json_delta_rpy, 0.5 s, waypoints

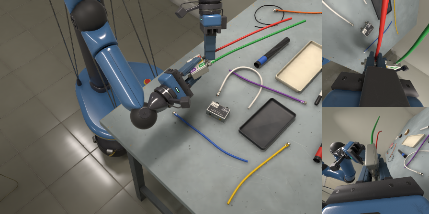R 571 -161 222, 14 98 15, 66 2 -75, 24. L 574 -106 221, 36 -40 -84, 53 -65 54, 11. Base. Camera 876 -720 932, -35 44 -83, 79 61 -1

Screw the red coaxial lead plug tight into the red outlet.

{"right": {"position": {"x": -0.5, "y": 0.5, "z": 0.9}, "rotation": {"roll": 0.1, "pitch": -0.1, "yaw": 0.4}, "grip": 0.01}, "left": {"position": {"x": 0.1, "y": -0.4, "z": 0.0}, "rotation": {"roll": -0.2, "pitch": -0.3, "yaw": 0.1}, "grip": 0.24}, "base": {"forward": 0.1, "left": -0.1, "turn_left": 0.0}}
